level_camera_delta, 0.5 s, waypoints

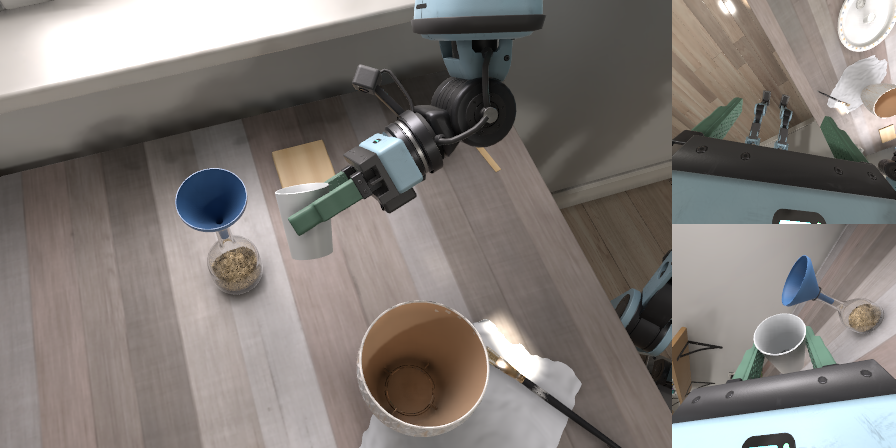R -35 546 298, -85 24 -47, -12 77 63, 52. L 474 329 -48, 0 100 0, -88 0 47, 110. Camera 745, 0 88 47, 100 0 0

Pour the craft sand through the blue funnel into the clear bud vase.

R506549512542500508498 L500500500
